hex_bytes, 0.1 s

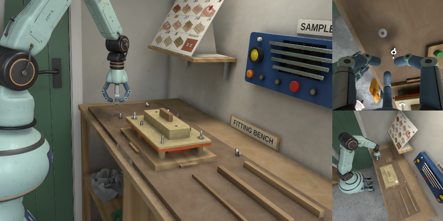R -192 385 1354, 0 100 -1, 94 0 -33, 33, tips 0 -24 132, 21 12 132, -22 12 132. Base. Camera 475, 2 29 96, 100 -6 0

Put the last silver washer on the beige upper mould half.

8A1758853800800800C55800800800800800800800800800800800800
